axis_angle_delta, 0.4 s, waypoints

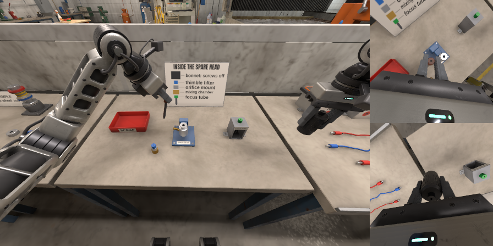R 394 -397 182, 0 0 -100, 25 97 0, 41. L 492 64 212, 35 -41 -84, -81 -59 -5, 17. Base. Head 0 45. Camera 122 0 454, 71 0 -71, 0 -100 0

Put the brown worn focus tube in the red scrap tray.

right position: 0.0 0.0 0.1; gripper: 3.1
left position: 4.2 9.4 -2.8; rotation: 0.76 0.36 -0.54 25.0; gripper: 0.0
